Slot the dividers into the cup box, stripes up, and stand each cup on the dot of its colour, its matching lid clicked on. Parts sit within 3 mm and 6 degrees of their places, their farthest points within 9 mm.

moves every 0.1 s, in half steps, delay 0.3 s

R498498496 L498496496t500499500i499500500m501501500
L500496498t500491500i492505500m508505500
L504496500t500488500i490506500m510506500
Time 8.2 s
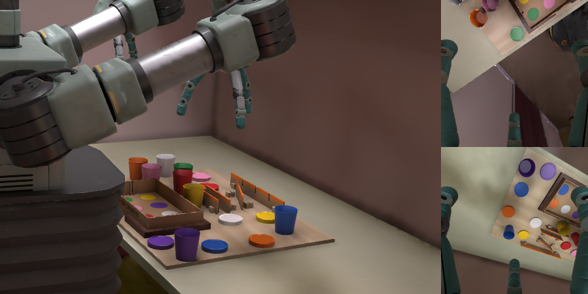C515 R504573598500600500461500592142t500418647i571541647m429541647e514525529 L435565696500600500539500408142t500582647i571459647m429459647e467523636

L506498500t500489500i490506500m510505500
Lt500492500i491505500m510505500
Lt500494500i490506500m510505500
Lt500495500i490505500m509506500
Lt500495500i490505500m509506500
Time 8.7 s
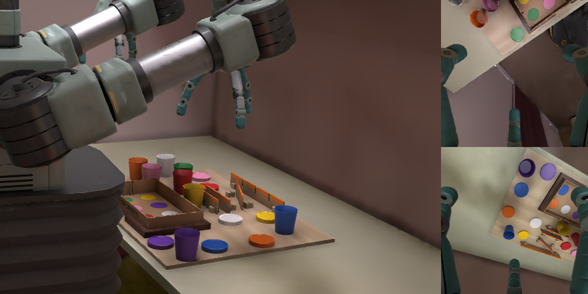C515 R504573598500600500461500592142t500418647i571541647m429541647e514525529 L435565696500600500539500408124t500570647i561465647m439465647e467523636

L498496496t500493500i490506500m510506500
Lt500492500i490506500m510506500
Lt500491500i490506500m510506500
L498494496t500492500i490506500m510506500
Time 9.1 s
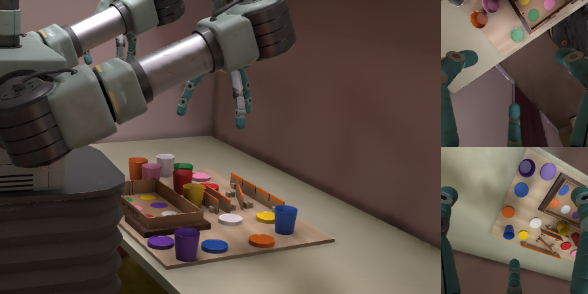C515 R504573598500600500461500592142t500418647i571541647m429541647e514525529 L436565696500600500539500408099t500562647i548472647m452472647e467523636

L496492494t500492500i490506500m511506500
Lt500491500i489506500m511506500
Lt500489500i489506500m511506500
Lt500488500i489507500m511506500
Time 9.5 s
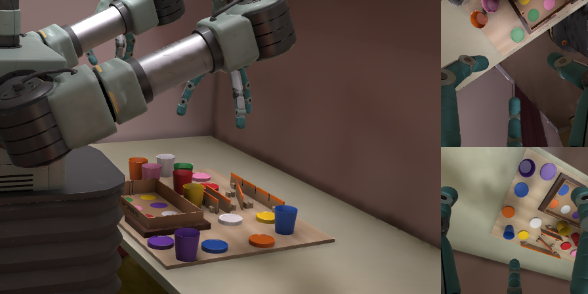C515 R504573598500600500461500592142t500418647i571541647m429541647e514525529 L436565696500600500539500408076t500552647i537478647m463479647e467523636

Lt500487500i489507500m511506500
Lt500487499i495503499m505503499
Lt500487499i495503499m505503499
Lt500490500i499501500m501501500
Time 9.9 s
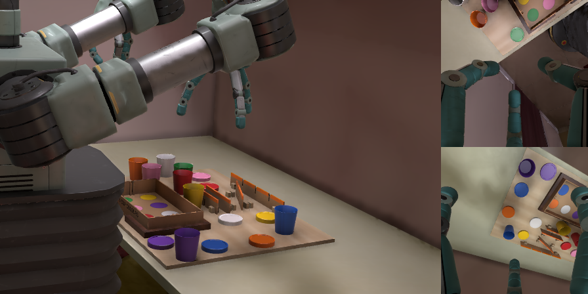C515 R504573598500600500461500592142t500418647i571541647m429541647e514525529 L435565696500600500539500408044t500537647i523487647m477487647e467522635

Lt500496499i491505497m509505497 B499500498
Lt500499500i499501500m501501500 B497502492
Lt500496499i496502499m504502499 B493504481
Lt500488496i489506494m511506494 B489506469
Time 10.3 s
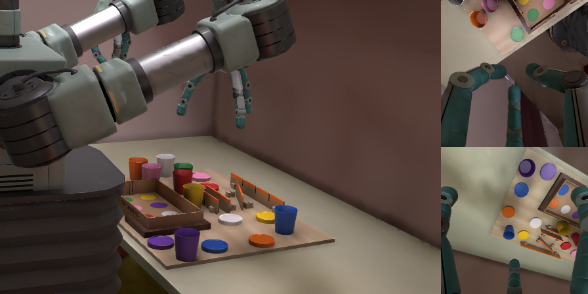C515 R504573598500600500461500592142t500418647i571541647m429541647e514525529 L435565696500600500539500408026t500523647i518490647m482490647e467522635

Lt500497501i502499501m498499501 B485509457
L496496494i505497502 B481511447
B477514437
B475515429
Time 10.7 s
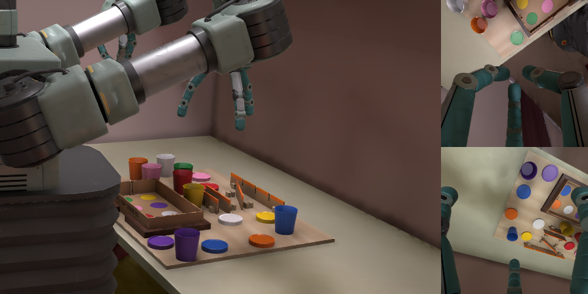C515 R504573592499600500467500594142t500418647i571541647m429541647e508524521 L441565694500600500534500406008t500515644i509495643m491495643e469522631

Lt500501500 B473517422
B472518418
B470519415
B470519413
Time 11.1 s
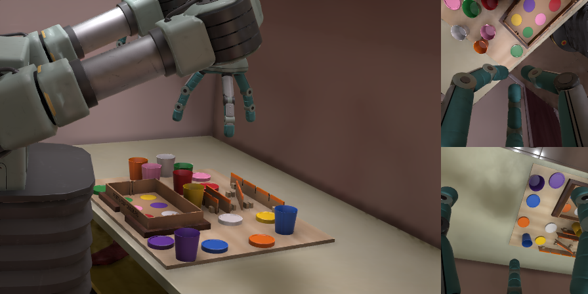C515 R500573576500600500484500599142t500418647i571541647m429541647e492524504 L457565687500600500517500401021t500518647i516491646m484491646e474522620

B470519413
B471518415
B472518419
B473516425
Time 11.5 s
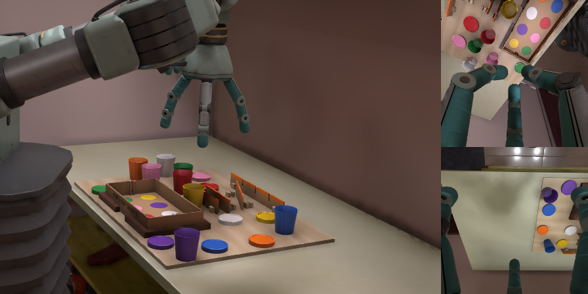C515 R493573556500600500507500600142t500418647i571541647m429541647e467525488 L477565674500600500493500400021t500519647i516491646m484491647e477522604

B476515432
B479512440
B483511450
B486508461
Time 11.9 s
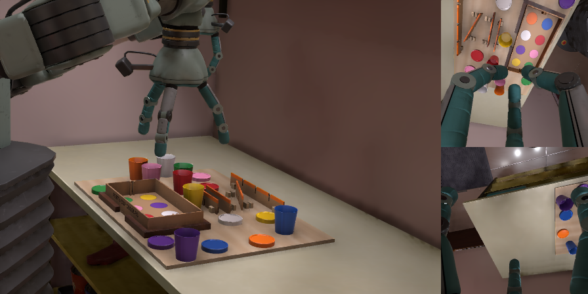C515 R481573539500600500529500596142t500418647i571541647m429541647e442525479 L491565658499600500472500404021t500519647i516491646m484491647e476522590

B490506473
B494503485
hold
hold
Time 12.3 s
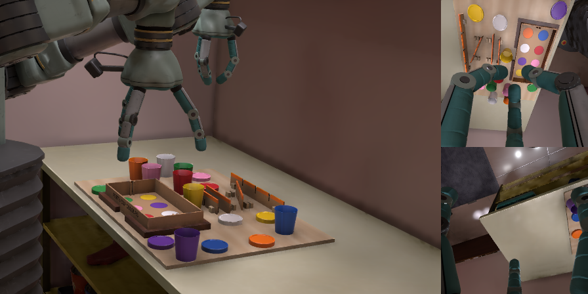C515 R473573530500600500541500591142t500418647i571541647m429541647e428525476 L498565647500600500459500409021t500519647i516491646m484491647e475522583

hold
B500500500
L496498500
L496500502502498500500
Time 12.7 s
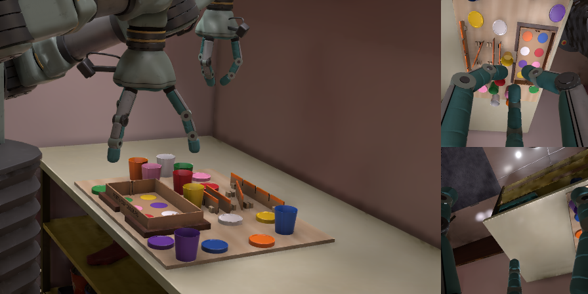C515 R472573529500600500543500590142t500418647i571541647m429541647e427525476 L499565646499600500458500409021t500519647i516491646m484491647e475522582

L500504504502494500500
L502508506504492500500
L506512508504490500500
L506518510506488500500e506514500
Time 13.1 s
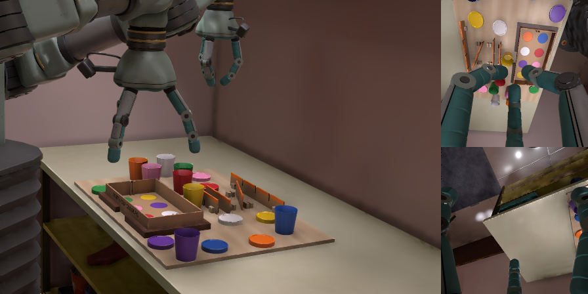C515 R471573529500600500543500590142t500418647i571541647m429541647e427524476 L499565646500600500458500409021t500519647i516491646m484491647e475523582

L508522514508484500500e506514498
L509524516510482500500e508520498
L511526520512480498500e508522496
L513532522512478498500e510526500
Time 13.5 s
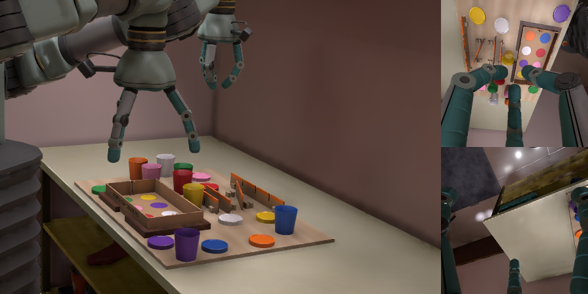C515 R471573529500600500543500590142t500418647i571541647m429541647e427525476 L500567647499600502463502407021t500519647i516491646m484491647e476524582

L513536526514476498500e510528498
L513540530516474497500e512532500
L513540532518472497500e514538500
L511544536518470497500e512538498
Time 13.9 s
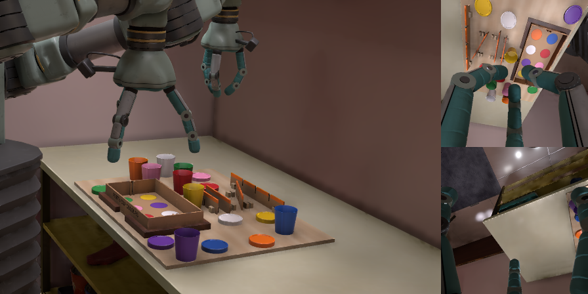C515 R471573529500600500543500590142t500418647i571541647m429541647e427525476 L503573651499600509474508404021t500519647i516491646m484491647e477528582

L511546540520468495500e514542502
L512548544524468495500e514542504
L510552548526468495500e514548502
L508552552528466493500e512548500
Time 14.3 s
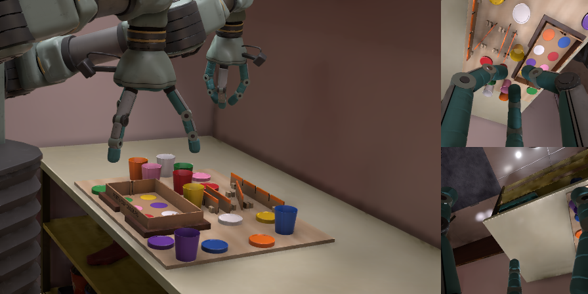C515 R471573529500600500543500590142t500418647i571541647m429541647e427524476 L505579655498599517487516402021t500519647i516491646m484491647e479532582

L506554556530466491500e512552500
L504554560532466491500e512556502
L502554562536468491500e512558504
L500552564538468489500e510560502
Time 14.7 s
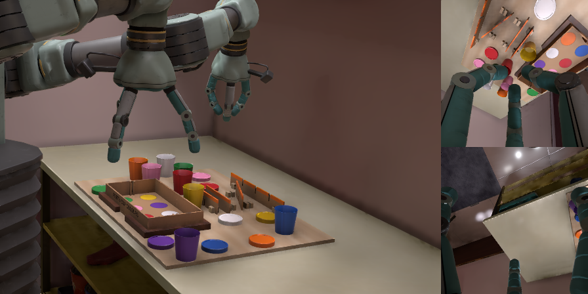C515 R471573529500600500543500590142t500418647i571541647m429541647e427525476 L507588665496595531508531405021t500519647i516491646m484491647e481541583

L498550568540470487500e510564506
L496548570541470485500e508564506
L497546572541474483500e508568510
L499542572543476480500e506570510
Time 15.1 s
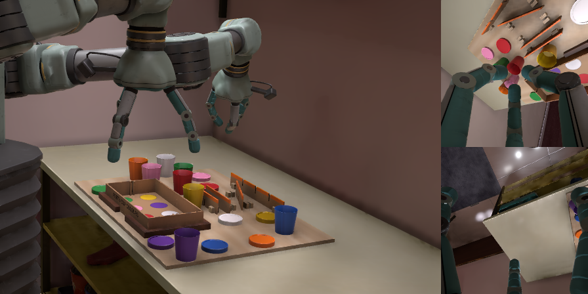C515 R471573529500600500543500590142t500418647i571541647m429541647e427525476 L508597675494588547527547416021t500519647i516491646m484491647e483549583

L503536574545482476500e504570510
L507530572547486474500e500574506
L514522570549492470500e498574506
L526508567549498466500e496574508
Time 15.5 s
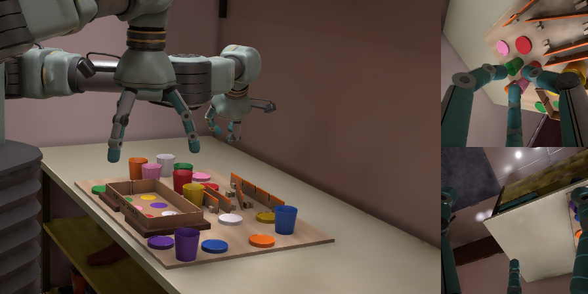C515 R471573529500600500543500590142t500418647i571541647m429541647e427524476 L508605687493575565543561434021t500519647i516491646m484491647e484559585

L538496563549506462500e494574510
L550478556551514458500e492576510
L564460546552520454500e490574510
L573436535556526450500
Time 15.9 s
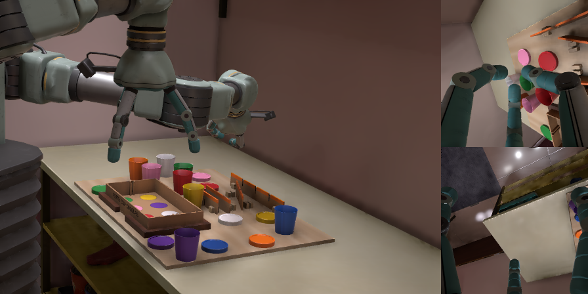C515 R471573529500600500543500590142t500418647i571541647m429541647e427524476 L511608699500556583556568454021t500519647i516491646m484491647e484570586

L581412519560528446500
L578388501562530444500e482574509
L573368481566530442500e480572509
L557354462568528438500e480564509
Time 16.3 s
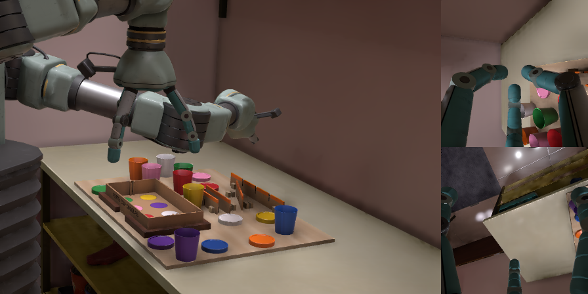C515 R471573529500600500543500590142t500418647i571541647m429541647e427525476 L522601707520528594569564466022t500519647i516491646m484491647e483581588

L534352447568522436500e480558509
L508360436562514434500e480554509
L485378428556506432500e480552509
L461402427546500430500e478552509
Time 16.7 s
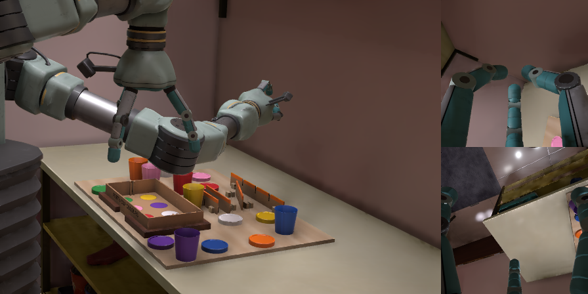C515 R471573529500600500543500590142t500418647i571541647m429541647e427524476 L535580705537485592583550475022t500519647i516491646m484491647e479592589

L442430430538494431500e478552511
L426462439526488429500e474552511
L414494449514484431500e474552513
L409528461500480432500e473552517
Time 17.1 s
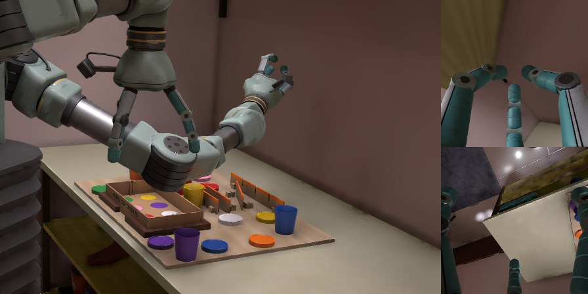C515 R471573529500600500543500590142t500418647i571541647m429541647e427525476 L534560693527446580596523483022t500519647i516491646m484491647e476600590

L407558471488478436500e473552519
L413582481478476441500e473550527
L424592491472474447500e475548539
L440572496475474459500e482542563
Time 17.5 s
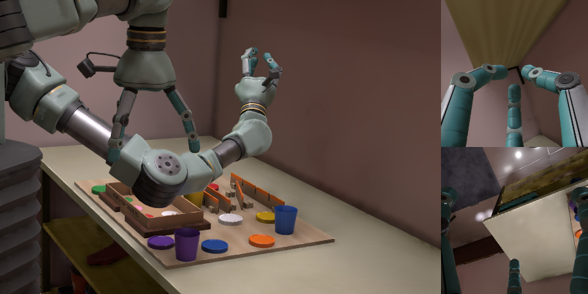C515 R471573529500600500543500590142t500418647i571541647m429541647e427524476 L520559685498435576599487492022t500519647i516491646m484491647e471609592

L460518499491474472500e491528590
L480438493516474487500e502508616
L491358478546472502500e513488636
L496304450572468511500e517468645
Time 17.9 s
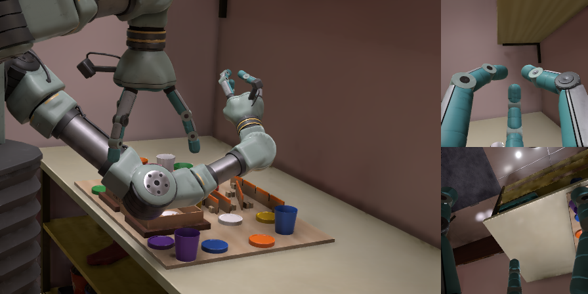C515 R471573529500600500543500590142t500418647i571541647m429541647e427525476 L508573683471449581591460508022t500519647i516491646m484491647e467617599

L499286418591462517500e515454650
L502298388601458518500e509444650
L505330366605454518500e501438646
L511372354607452518500e493432642
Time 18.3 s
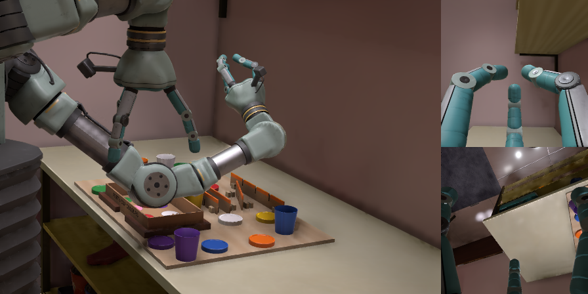C515 R471573530500600500543500590142t500418647i571541647m429541647e427524476 L507552679460432561590458512022t500519647i516491646m484491647e469614621

L517416351607452514500e485426637
L523458355608450512500e478420629
L527500367608452510500e470418621
L532538383608454510500e466414613
